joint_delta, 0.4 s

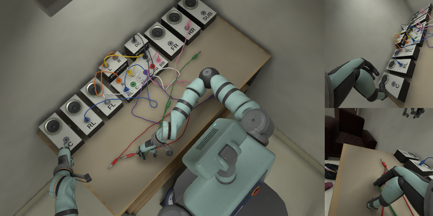R joints 78 34 -78 119 59 -63 88, 369 98 28, -24 24 -94, 70 71 0, 39, tips 8 5 105, 18 53 108, 4 59 107. L joints 97 102 -82 113 111 -37 13, 557 315 231, 23 -12 -97, -84 47 -26, 12, tips 14 -22 90, 14 -57 91, 6 -37 62. Torso joints 160. Base. Camera 135 244 1421, 23 -24 -94, -73 -68 0

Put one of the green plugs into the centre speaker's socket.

R545552528549573486505509t500496499i500504500m500509500 L500500500500500500501500t500500500i500500500m500500500 B500500500
